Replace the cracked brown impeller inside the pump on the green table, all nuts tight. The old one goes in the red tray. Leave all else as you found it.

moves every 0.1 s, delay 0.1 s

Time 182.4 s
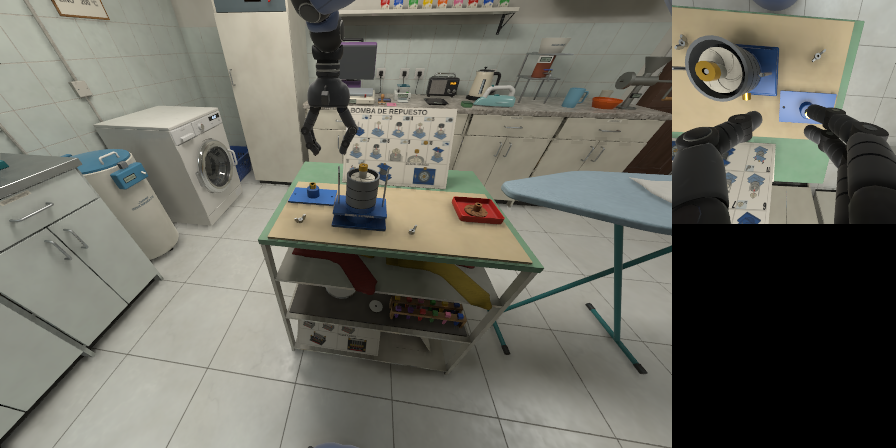C539 R489567425500600498400500496057t500459676i515539678m485539678e548460330

R468537523502454501500
R479543515501453501500
R487543509501453501500e480515510
R494535503502454501500e486507504
R498526499502455501500
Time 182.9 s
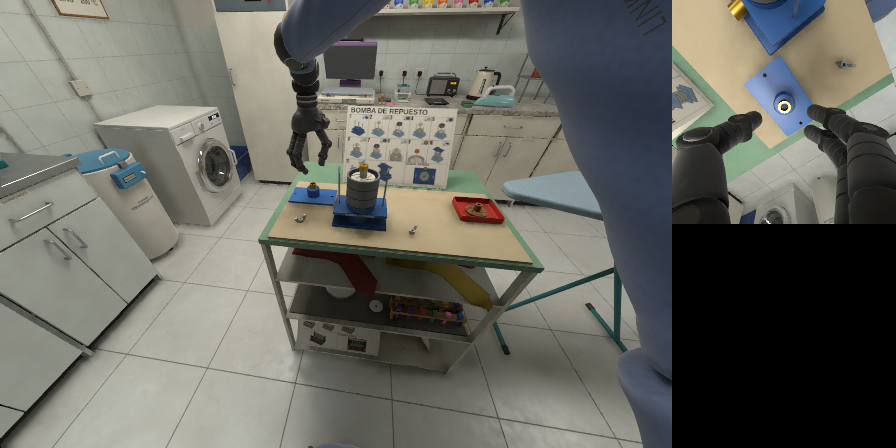C539 R477588434501600498438499422057t500459676i515539678m485539678e532467335

R500517498501462501500e497505504
R500511499500471501500e504509508
R500506499500484501500e505508507
Re503505504
R500498499
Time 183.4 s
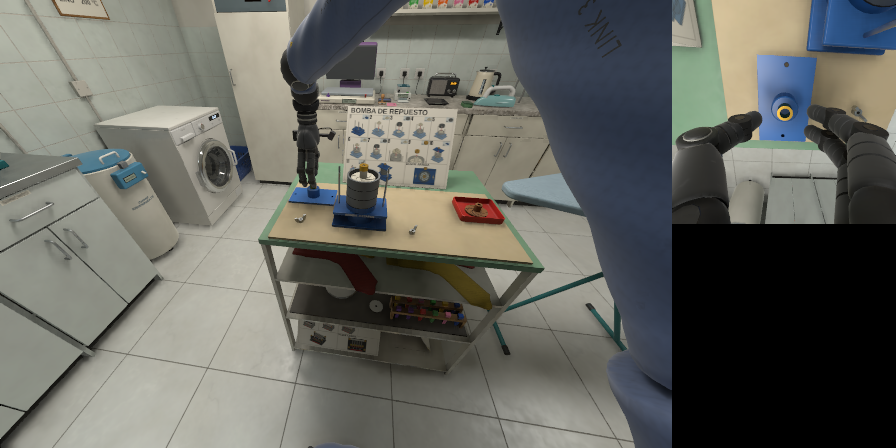C539 R477595434500600499486499401057t500459676i515539678m485539678e532469336

hold
hold
R500503499
R501508498e505508508
R501513498e508513513
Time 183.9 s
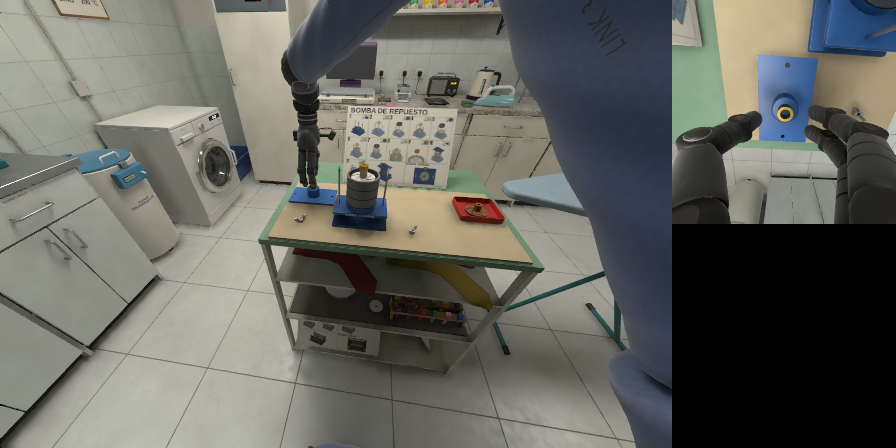C539 R477596434500600500485500401057t500459676i515539678m485539678e534469337

R500516498e509517515
R499517499e509519516
R499516498t500503500i500497500m500496500e509519516
R500512499t500505500i500495500m500494500e507516513
R499508499i500495500e504513510
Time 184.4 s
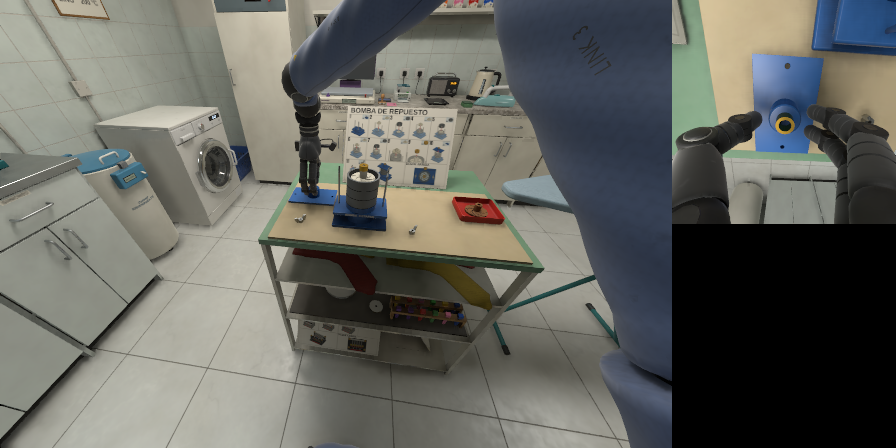C539 R478605434500600500485499401054t500461677i515538678m485538678e539477344

R498503499t500505500i500495500m500494500e501509506
Rt500505500i500495500m500494500
Rt500505500i500495500m500494500
Rt500505500i500495500m500494500
R500499499t500499500i500495500m500499500
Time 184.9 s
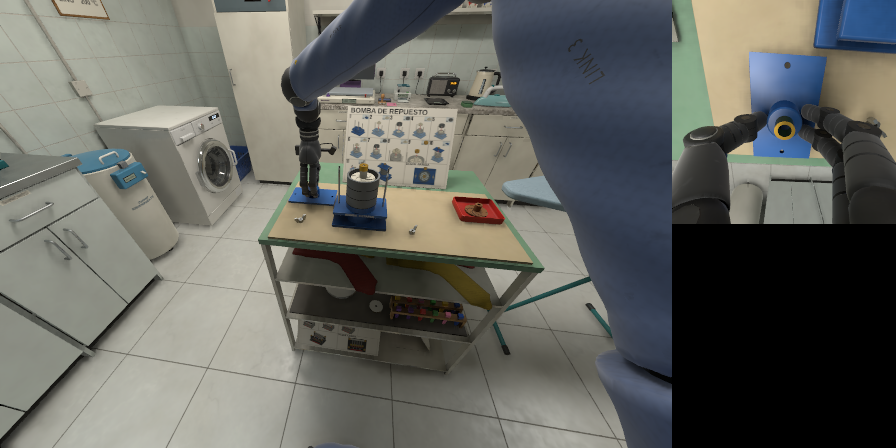C539 R477607434500600500485500401040t500467677i515530678m485529679e540478345

Rt500499500i500495500
Rt500509498i500495499m500492498
Rt500519494i500490496m500486495
Rt500520494i500488496m500485495
Ri500488496m500485495
R499497499m500485496
R499492499e502504503
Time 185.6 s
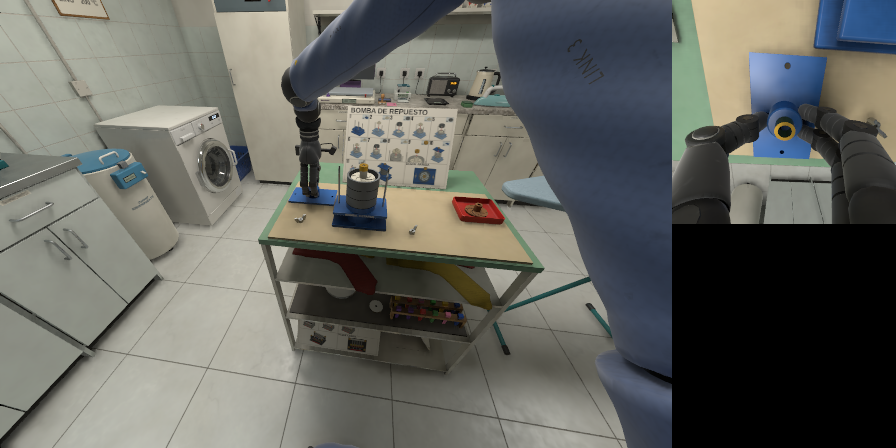C539 R477607434500600500485500401036t500469676i515528678m485528678e540478345

R499485499t500519494i500487496m500484495e506505504
R500476499t500521493i500485496m500482495e508503503
R500468498t500524492i500483495m500480494e507502503
R499461498t500525491i500482494m500479493e504499500
R498457498
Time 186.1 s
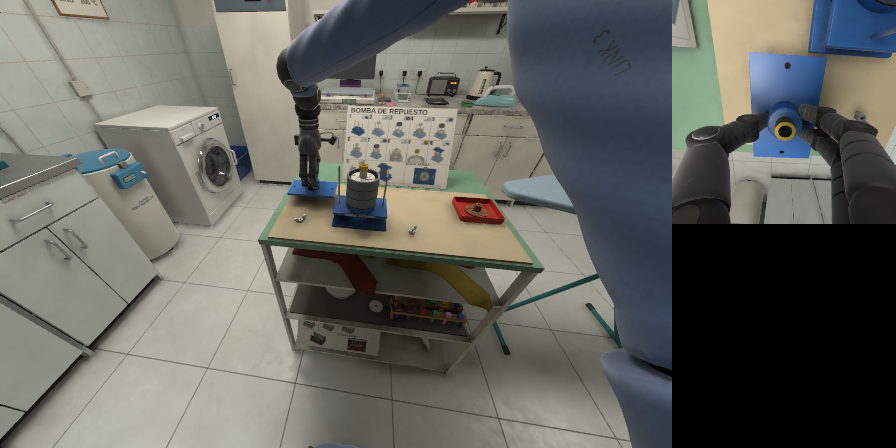C539 R477595434500600500485500401036t500470676i515528678m485528678e545478345

R498455499
R499454498
R503452496
R508451493
R517454486
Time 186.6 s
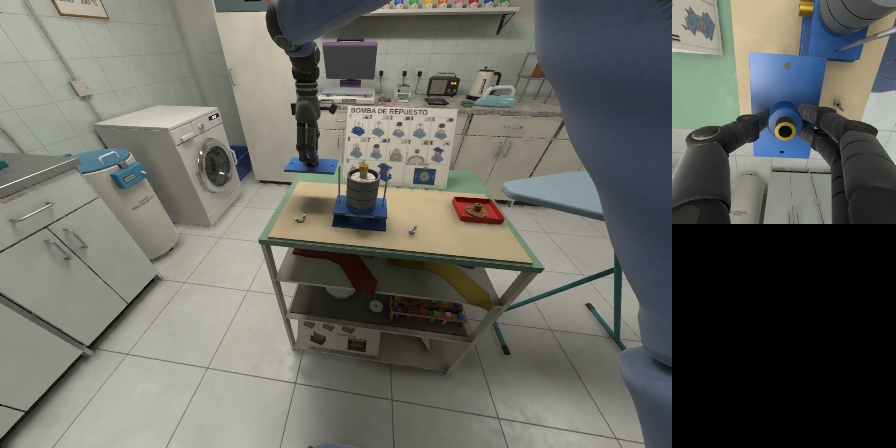C539 R479571433500600500485500401035t500470676i515527678m485528678e543467336

R526460479
R534470474
R538478471
R537485471e538483480
R535487472e536485480
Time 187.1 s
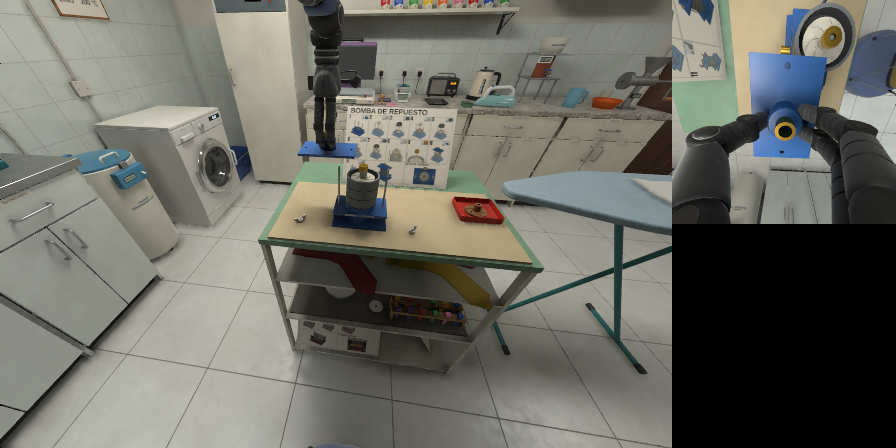C539 R496557420500600501485501401035t500470676i515527678m485528678e561454325

R532489474e532488482
R530490476e529490484
R528494477e528493486
R527498478e528495487
R522504482
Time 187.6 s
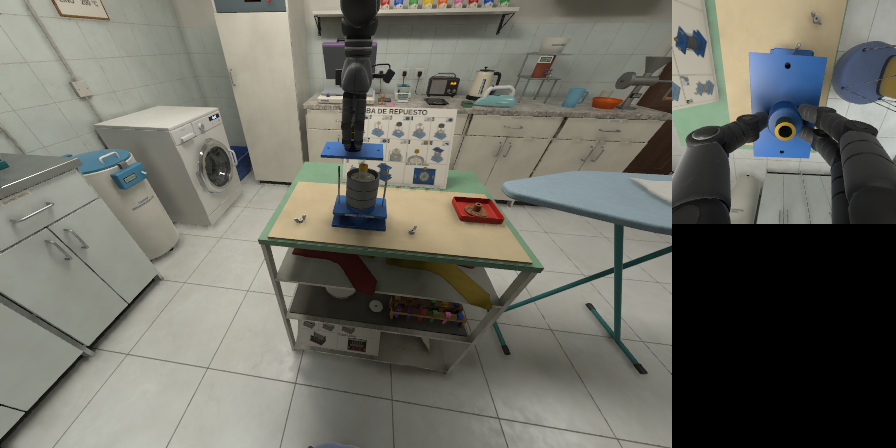C539 R513554407500600500485500401035t500470676i515527678m485528678e579449315

R515509487
R506510494
R500507498
R499502499
R499499499
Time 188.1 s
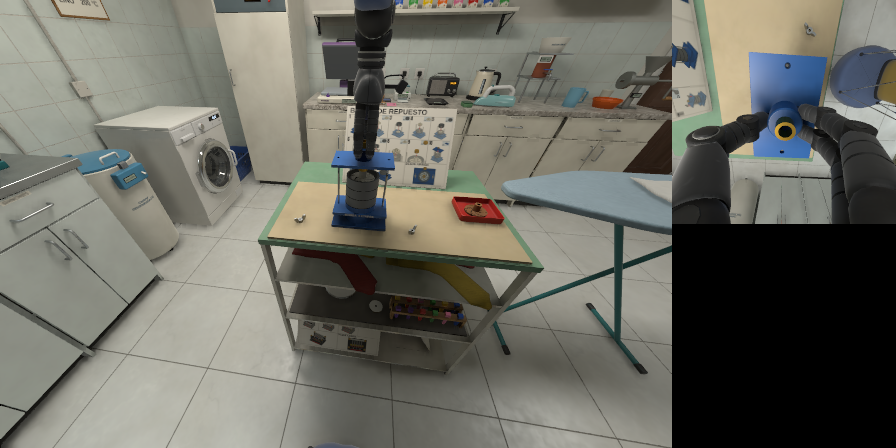C539 R517559404500600500485500401035t500470676i515527678m485528678e585450315

hold
hold
R498503499
R498509500
R498511500
R499508499
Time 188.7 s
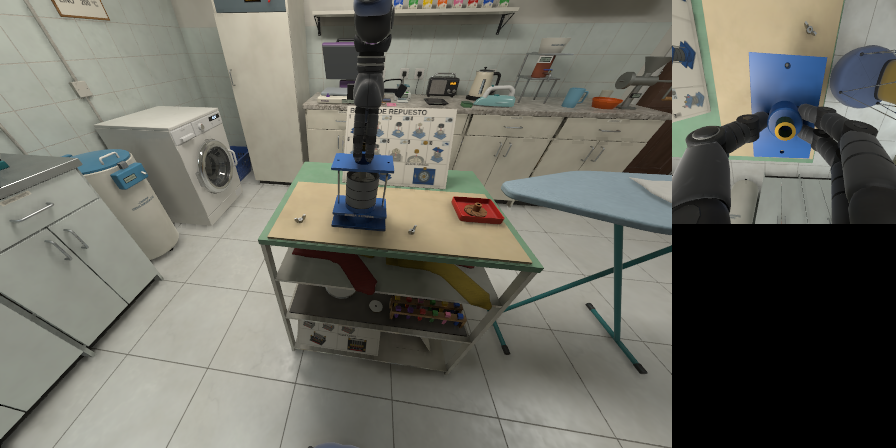C539 R517562404500600500485500401035t500470676i515527678m485528678e585451317

R499507499
R499506499
R499507499
R499505499
R498502499
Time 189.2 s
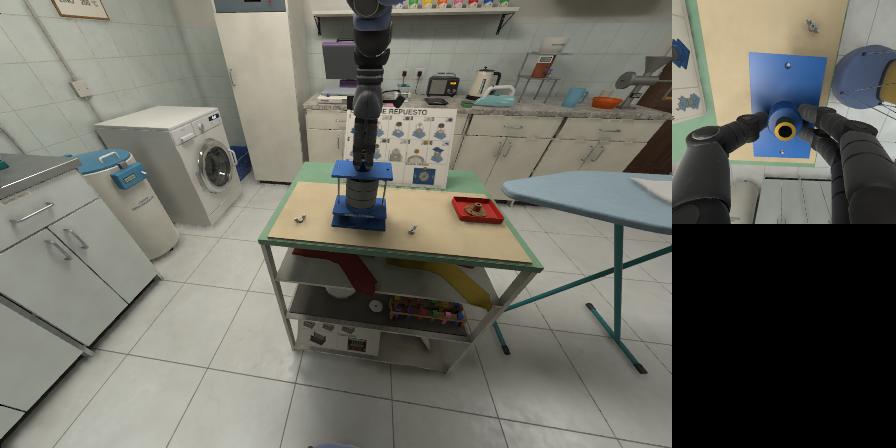C539 R517567404500600500485500401035t500470676i515527678m485528678e587454319

R498499499
hold
hold
R499498498
R500499498
R500500498
